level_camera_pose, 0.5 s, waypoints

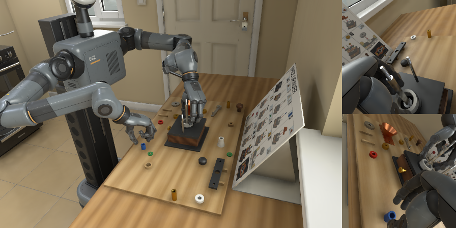R -147 552 746, 0 100 1, 88 -1 47, 28, tips 17 24 124, 26 69 125, 6 69 124, -13 40 67. L 33 508 808, -22 97 -10, -47 -1 88, 40, tips 16 -18 123, 26 -76 125, 6 -72 124, -14 -43 56. Base. Camera 610, -3 52 85, 100 7 0
R463638437500600501588499547028t500500500i500500500m500500500r500500500 L508627452478597490453499588040t500500500i500500500m500500500r500500500 B500500500

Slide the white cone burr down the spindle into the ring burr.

Ri500499500 L514602448479597491456498590057t500508500i501493500m500489500r500503509
